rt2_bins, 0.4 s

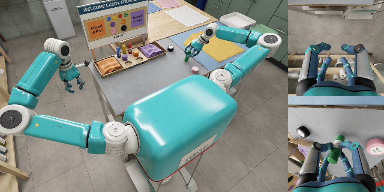R 414 -435 73, 34 23 -91, -69 72 -8, 22, tips 0 -18 123, 20 0 123, 0 18 123, -18 0 122. L 420 316 158, -1 -1 -100, -72 -70 1, 40, tips 0 27 123, 27 0 123, 0 -27 123, -27 0 123. Base. Camera -200 326 747, 52 -35 -78, -53 -85 2

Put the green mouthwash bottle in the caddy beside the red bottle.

0 163 160 162 127 131 128 240 128 128 128 128 128 128 128 128 128 128 128 128 128 128 128 128 128 128 174 128 128 128 128 128 128 128 128 128 128 128 128 128 128 128
